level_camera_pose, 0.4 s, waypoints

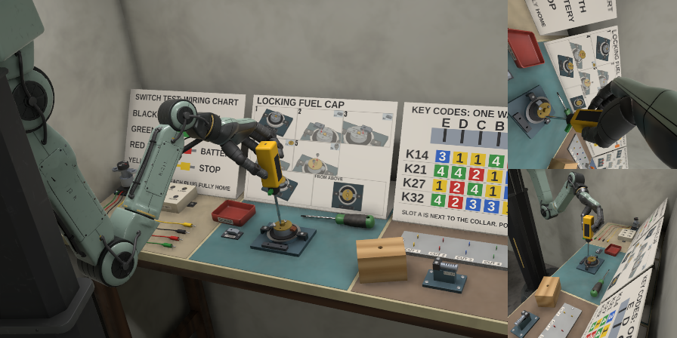R -86 729 1404, 60 76 -25, 37 1 93, 36, tips 19 29 148, 27 83 150, 5 84 150, -16 84 146. Camera 949, -7 46 88, 99 16 0
R478682601560576475537501593036t500500500i500500500m500500500r500500500

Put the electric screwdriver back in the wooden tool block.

R486677596560576475537501593021t499534489i500480494m500490497r500496499
